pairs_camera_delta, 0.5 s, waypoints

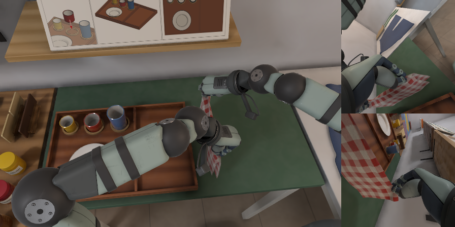R 116 -61 740, -5 12 99, -99 -13 -4, 0, tips 13 37 103, 19 45 106, 4 43 105, -10 39 103. L 139 102 637, 1 53 85, -97 22 -13, 0, tips 12 -26 104, 18 -35 103, 6 -37 105, -11 -38 102. Base. Camera 755, 0 -54 -84

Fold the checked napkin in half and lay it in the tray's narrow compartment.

R: position x=-76 y=+18 z=+14 rotation rx=+0.7 ry=+0.0 rz=+0.0 thumb thumb_x=+2 thumb_y=+13 thumb_z=-6 index index_x=-2 index_y=-12 index_z=-4 middle middle_x=+0 middle_y=-5 middle_z=-3 ring ring_x=+0 ring_y=+0 ring_z=+0 | L: position x=-76 y=+18 z=+15 rotation rx=+0.0 ry=-0.2 rz=-0.3 thumb thumb_x=+2 thumb_y=-17 thumb_z=-6 index index_x=-2 index_y=+5 index_z=-3 middle middle_x=-1 middle_y=+5 middle_z=-3 ring ring_x=+0 ring_y=+0 ring_z=+0 | base forward=+0 left=+0 turn_left=+0.0
